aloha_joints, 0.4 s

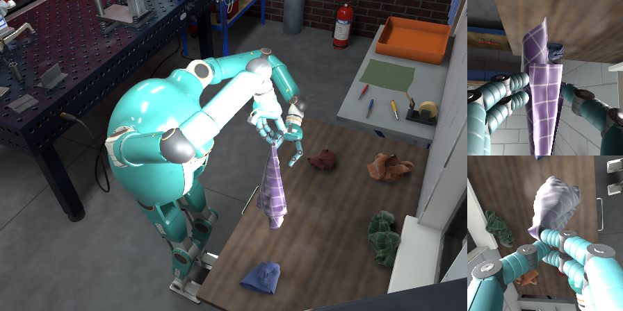R joints 123 45 -71 84 107 -102 -100, 455 -46 1243, 22 0 -98, -96 19 -21, 0, tips 0 -3 142, 12 4 145, -12 3 144. L joints 59 73 -58 108 -49 42 28, 443 112 991, 9 -85 -52, 99 11 1, 35, tips 0 27 146, 12 -25 146, -12 -26 147. Torso joints 486. Base. Camera 769 -917 2078, -33 63 -70, 90 43 -4
[1.027, 1.271, -1.005, 1.885, -0.853, 0.732, 0.488, 0.28, 0.000, 0.027, 0.146, 0.012, -0.025, 0.146, -0.012, -0.026, 0.147, 2.142, 0.791, -1.232, 1.470, 1.875, -1.774, -1.754, 0.00, 0.000, -0.003, 0.142, 0.012, 0.004, 0.145, -0.012, 0.003, 0.144, 0.486, 0.000, 0.000, 0.000]

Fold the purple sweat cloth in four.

[1.011, 1.305, -1.019, 1.949, -0.878, 0.668, 0.532, 0.28, 0.000, 0.027, 0.146, 0.012, -0.026, 0.147, -0.012, -0.026, 0.147, 2.156, 0.792, -1.264, 1.463, 1.890, -1.757, -1.597, 0.00, 0.000, 0.012, 0.133, 0.012, -0.011, 0.138, -0.012, -0.010, 0.138, 0.487, 0.000, 0.000, 0.000]
